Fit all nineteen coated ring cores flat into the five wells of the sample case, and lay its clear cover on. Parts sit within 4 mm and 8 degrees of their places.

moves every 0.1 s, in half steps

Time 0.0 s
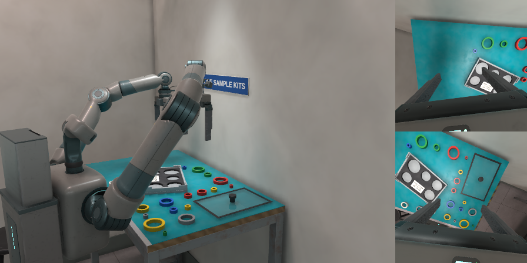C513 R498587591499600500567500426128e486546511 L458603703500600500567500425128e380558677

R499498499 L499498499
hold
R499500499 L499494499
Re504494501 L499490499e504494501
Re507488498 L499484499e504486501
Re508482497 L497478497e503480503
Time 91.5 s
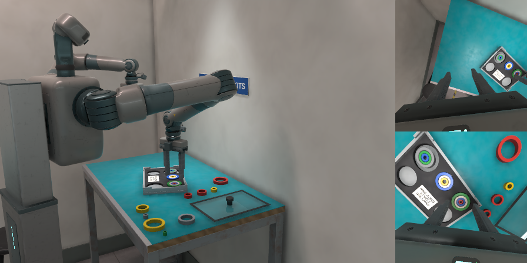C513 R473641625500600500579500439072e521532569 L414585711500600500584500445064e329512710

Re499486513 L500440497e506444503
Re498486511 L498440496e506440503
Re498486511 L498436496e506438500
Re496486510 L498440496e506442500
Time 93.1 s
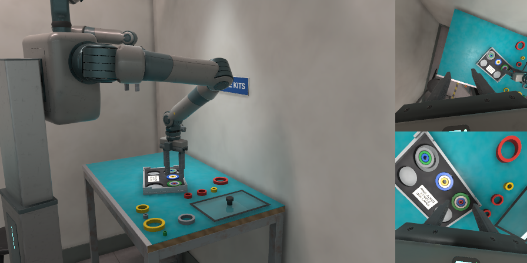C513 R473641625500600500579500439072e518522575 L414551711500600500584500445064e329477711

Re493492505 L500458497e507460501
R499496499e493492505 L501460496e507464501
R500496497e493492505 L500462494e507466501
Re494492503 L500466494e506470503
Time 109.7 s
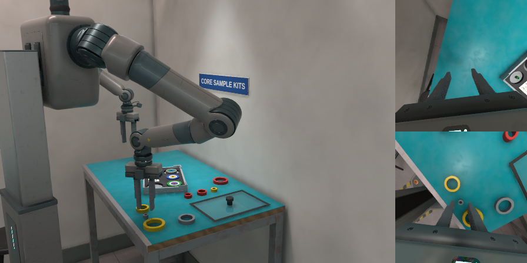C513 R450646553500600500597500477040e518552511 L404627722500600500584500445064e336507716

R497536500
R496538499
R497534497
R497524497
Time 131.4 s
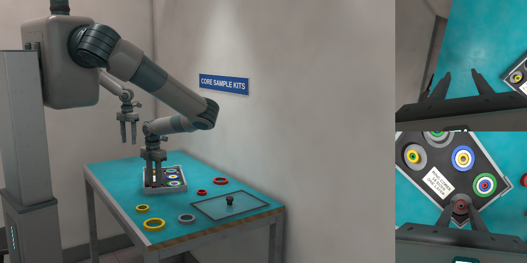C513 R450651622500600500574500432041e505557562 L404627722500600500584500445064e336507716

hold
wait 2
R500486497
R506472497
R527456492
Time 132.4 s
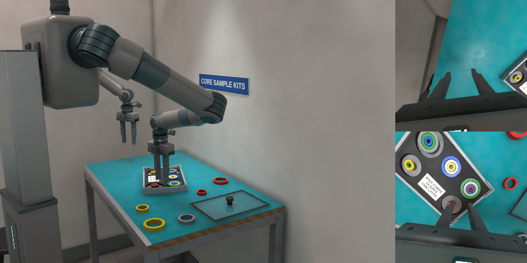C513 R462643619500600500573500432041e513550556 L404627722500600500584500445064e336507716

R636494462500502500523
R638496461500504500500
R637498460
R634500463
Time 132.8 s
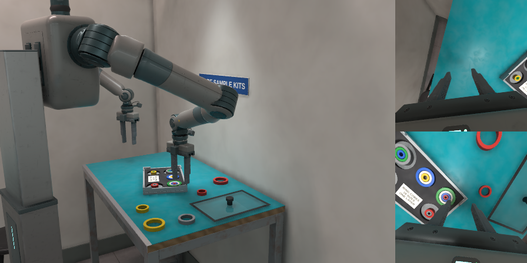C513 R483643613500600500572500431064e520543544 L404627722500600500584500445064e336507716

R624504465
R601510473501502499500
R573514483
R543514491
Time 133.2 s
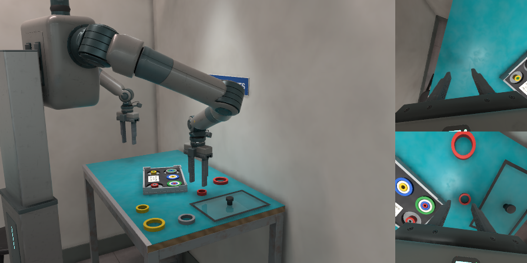C513 R501644609500600500572500430064e524540535 L404627722500600500584500445064e336507716

R521512498
hold
hold
hold
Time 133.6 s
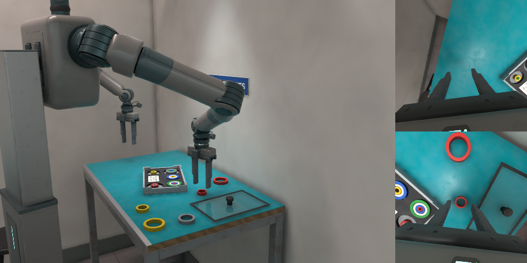C513 R504646609500600500572500430064e524540535 L404627722500600500584500445064e336507716

hold
R497512497
R499522499
R500534497
R501536499
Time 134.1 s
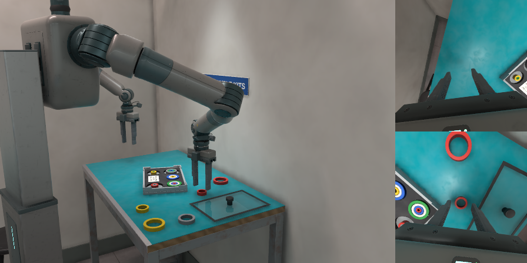C513 R504649609500600500572500430064e523542536 L404627722500600500584500445064e336507716

R500532497
R500522497500500500500
R500512497
hold
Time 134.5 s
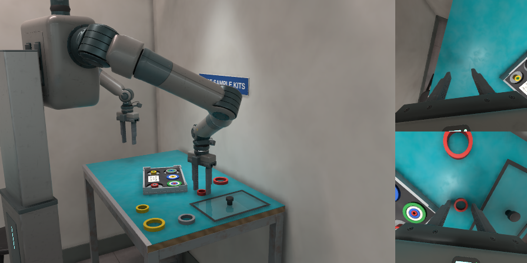C513 R504653609500600500572500430064e522544537 L404627722500600500584500445064e336507716

hold
R500500497500500500467
hold
hold
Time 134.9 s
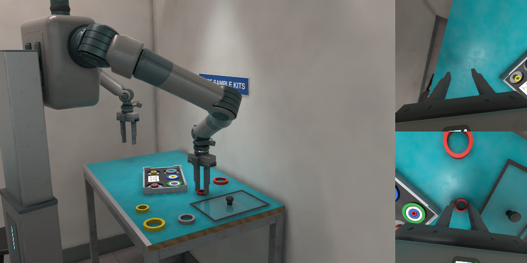C513 R504654609500600500572500430042e521544537 L404627722500600500584500445064e336507716

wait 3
R499486499
R499470499
R493440505
R485418513
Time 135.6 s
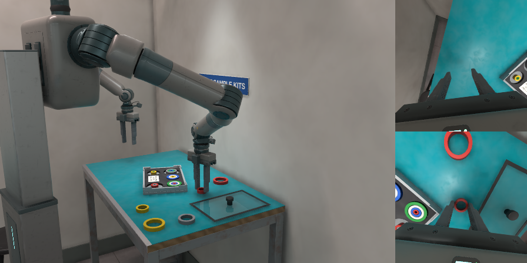C513 R503650609500600500572500430042e522543536 L404627722500600500584500445064e336507716

R459422539
R431442564
R409468585
R399484595
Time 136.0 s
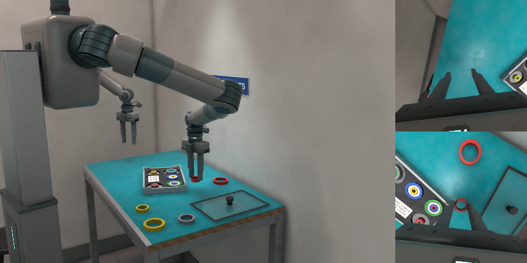C513 R495640617500600500572500430042e522540544 L404626722500600500584500445064e336507716

R395492597500502500500
R394496598
R395498597
R395498597
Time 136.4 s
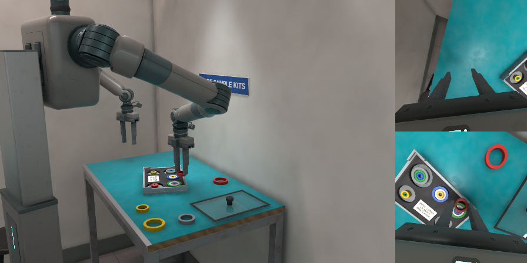C513 R478639633500600499571500430042e514543562 L404627722500600500584500445064e336507716

R395498597
R395498597
R395498597
R395498597
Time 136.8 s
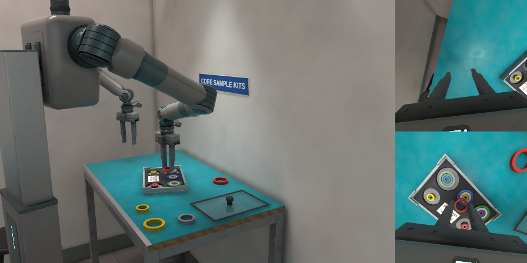C513 R462640649500600499571500430042e502546579 L404627722500600500584500445064e336507716

R399502592503502500500
R408506586
R426516566
R450522546
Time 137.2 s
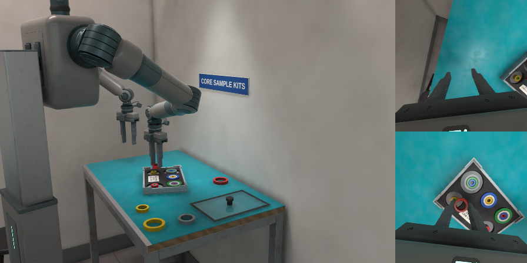C513 R447641663500600500570500429042e487548593 L404627722500600500584500445064e336507716

R474522522
R489516509
hold
hold
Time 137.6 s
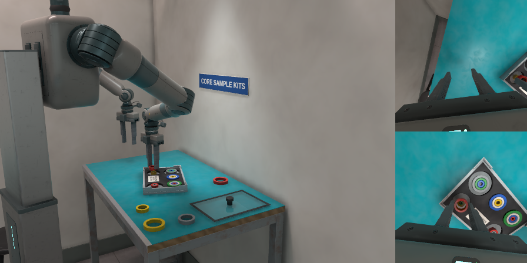C513 R444644667500600500570500429042e483550595 L404627722500600500584500445064e336507716

hold
hold
R498506496
R498514496499500499500
R501524496
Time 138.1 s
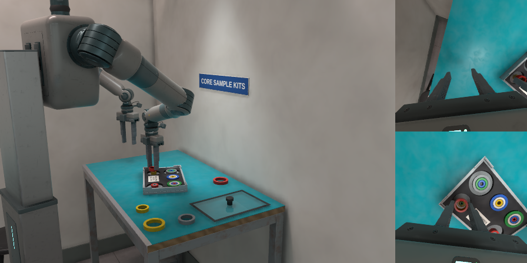C513 R443646667500600500570500429042e482550595 L404627722500600500584500445064e336507716

R500528497
R503528497
R500522497
hold
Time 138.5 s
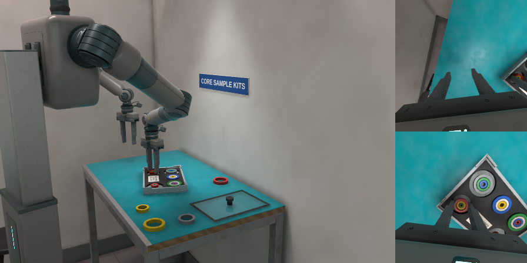C513 R444650667500600499570499429042e480552596 L404627722500600500584500445064e336507716

hold
hold
R498502496500500500510
R498502496500500500508
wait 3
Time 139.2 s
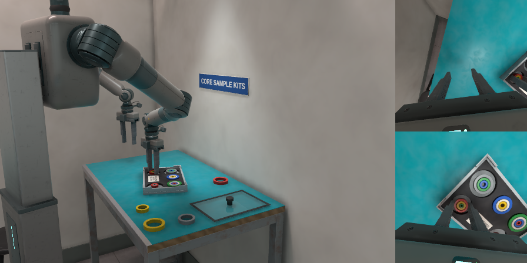C513 R443650667500600500570500429042e480553595 L404627722500600500584500445064e336507716

hold
hold
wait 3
R500488497
R501472490500502500500
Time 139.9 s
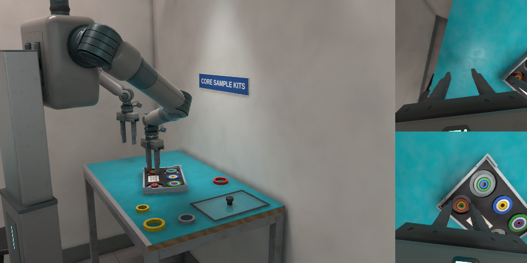C513 R443650667500600500570500429050e480553595 L404627722500600500584500445064e336507716

R500458462500512500500
R501452425500524500500
R499462388500536500500e572512427
R500476364500544500522
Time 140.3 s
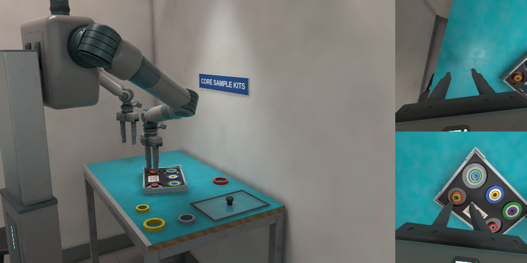C513 R443644658500600500563500422050e488551590 L404627722500600500584500445064e336507716

R499490350500550500500
R497496346500552500500
R497500346499552501500
R497500346499552501500
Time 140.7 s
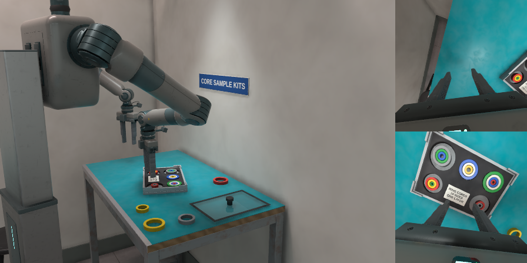C513 R443643635500600501539501408072e499557573 L404627722500600500584500445064e336507716

R499500344497552500500
R499498344499552501500
R499498344500550500500
R497500346500550500500
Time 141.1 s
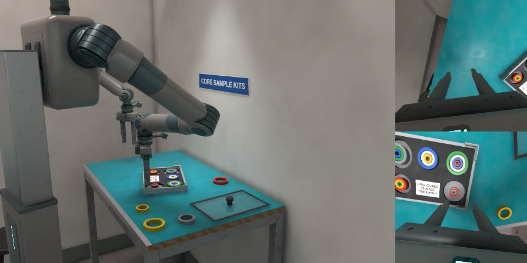C513 R443643610500600501512501401072e505563553 L404627722500600500584500445064e336507716

R497500346499550499500
R497500346497552500500
R499500350499550501500
R501504357500548500500
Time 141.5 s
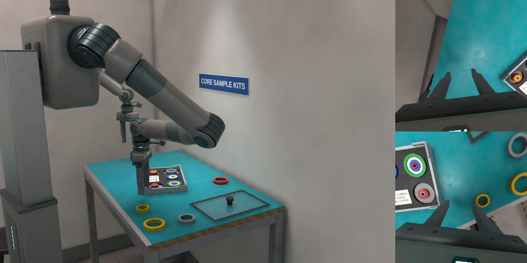C513 R443643586500600500484500401072e507567531 L404627722500600500584500445064e336507716

R502508382500540500500
R503514411500530500500
R503516446
R504514471499508499500
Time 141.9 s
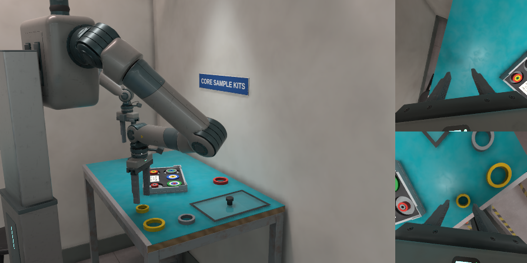C513 R444645570500600500465500406072e507568514 L404626722500600500584500445064e336507716

R502510489
R501504496500502500500
hold
hold
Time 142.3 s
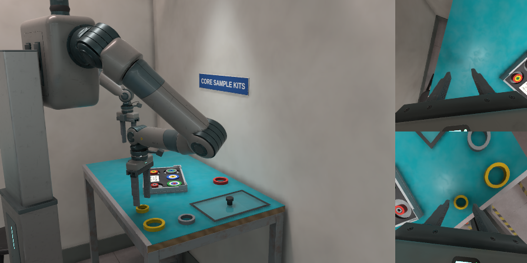C513 R444646569500600500464500407072e506568513 L404627722500600500584500445064e337507716

R500498497500500500500
hold
hold
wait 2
R500512500
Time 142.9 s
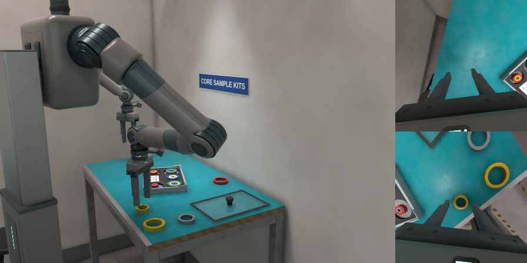C513 R444646569500600500464500407072e506568513 L404627722500600500584500445064e336507716

R500524500
R501534499
R501536499
R500532497
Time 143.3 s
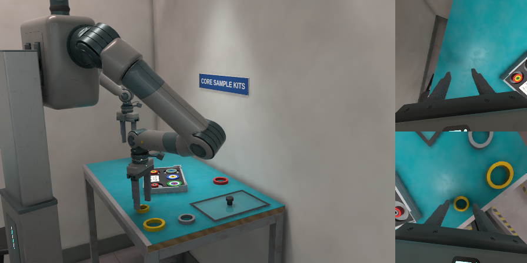C513 R444650569500600500464500407072e505569513 L404627722500600500584500445064e336507716

R500524497
hold
hold
hold
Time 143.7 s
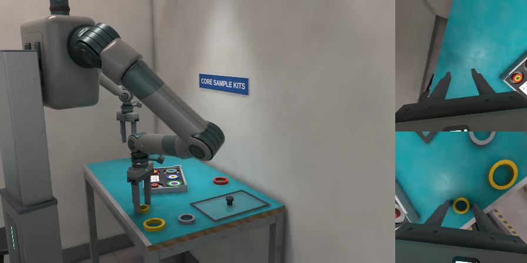C513 R444653569500600500464500407072e505570512 L404627722500600500584500445064e336507716

R500500500500500500467
hold
hold
hold
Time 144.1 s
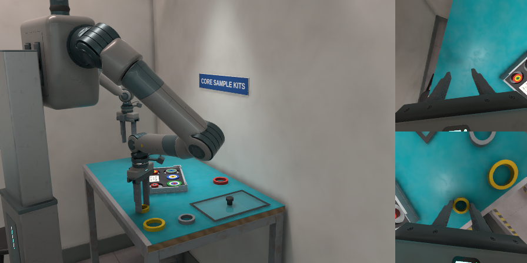C513 R444654570500600500464500407051e505570512 L404627722500600500584500445064e336507716

hold
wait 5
R500486497
R500468500
R502438510500498500500
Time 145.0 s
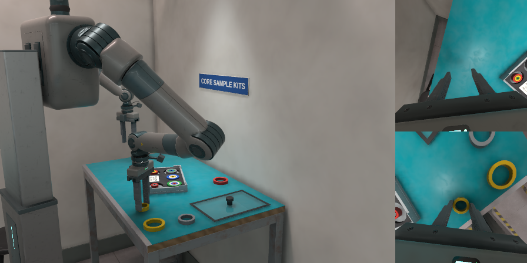C513 R444651570500600500464500407051e505570512 L404627722500600500584500445064e336507716

R503418527500492500500
R507424563500482500500
R511444600500474500500
R514470630500466500500
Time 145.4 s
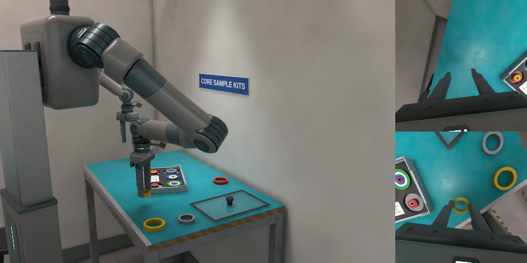C513 R446640580500600500473500404051e508567521 L404626722500600500584500445064e336507716

R516486642500464500500
R515494647500462500500
R515496647500462500500
R516500642501462501500
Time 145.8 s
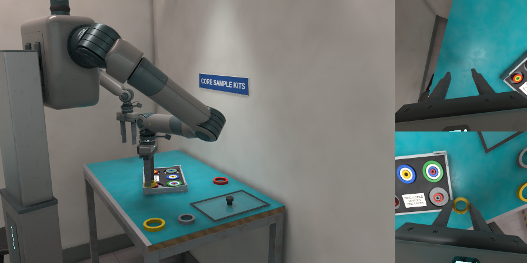C513 R448640604500600499493499400051e508563542 L404627722500600500584500445064e336507716

R516506634503464500500
R513516607503472500500
R509522576503480500500
R505522539
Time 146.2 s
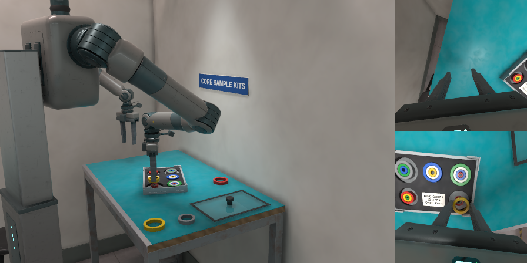C513 R450642621500600499509499400051e505560557 L404627722500600500584500445064e336507716

R502518515
R500510503
hold
hold
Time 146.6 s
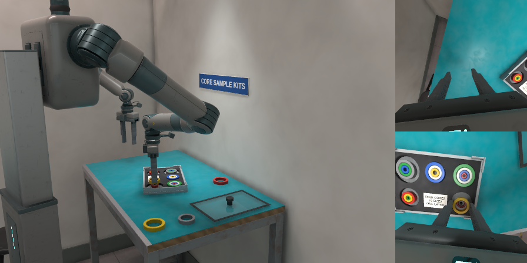C513 R450644622500600500510500400051e504561558 L404627722500600500584500445064e336507716

hold
R500506497
R501514496
R501524496
R501528496
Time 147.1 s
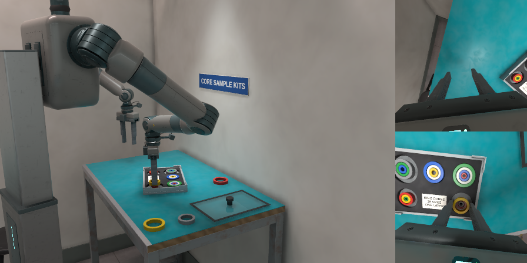C513 R450647622500600500510500400051e504561558 L404627722500600500584500445064e336507716

R500526497
R500522497
hold
R500506497
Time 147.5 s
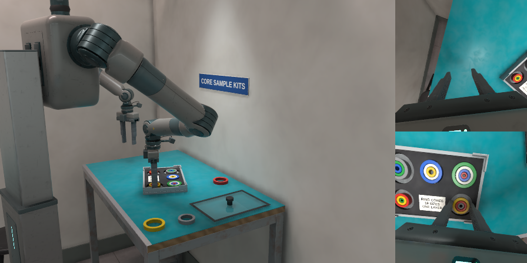C513 R450650622500600500510500400051e503563558 L404627722500600500584500445064e336507716

hold
hold
R500502497500500500510
R500502497500500500507
hold
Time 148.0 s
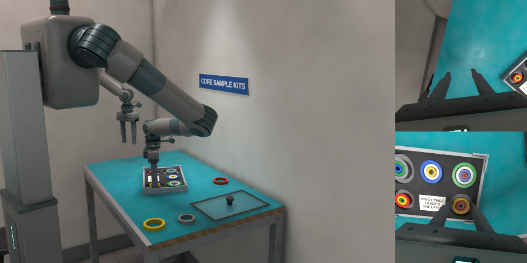C513 R451650622500600500510500400061e503563558 L404627722500600500584500445064e336507716

hold
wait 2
R500488497
R501474493
R514458467500496500500
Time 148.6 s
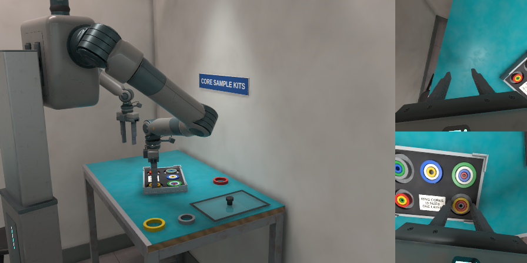C513 R451649622500600500510500400058e503562558 L404627722500600500584500445064e336507716

R530452435500494500500
R547462399500490500500
R558478377500488500526
R563490366500486500500
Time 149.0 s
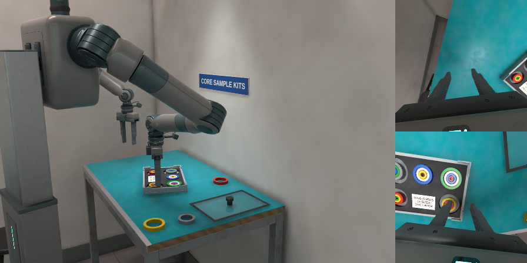C513 R457643610500600500514500401061e511558547 L404627722500600500584500445064e336507716

R565496361500486500500
R565498361499486499500
R565498361497486500500
R565498361497486500500
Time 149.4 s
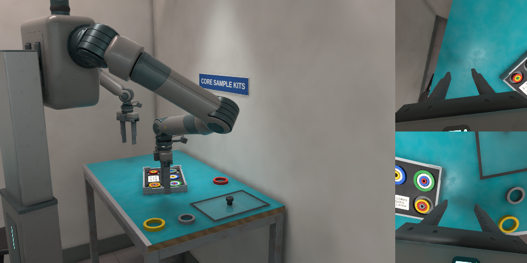C513 R467643588500600500522500402084e519552525 L404627722500600500584500445064e336507716

R566498360499486501500
R566498360500486500500
R565500358500486500500e508432361
R563502363500486500500
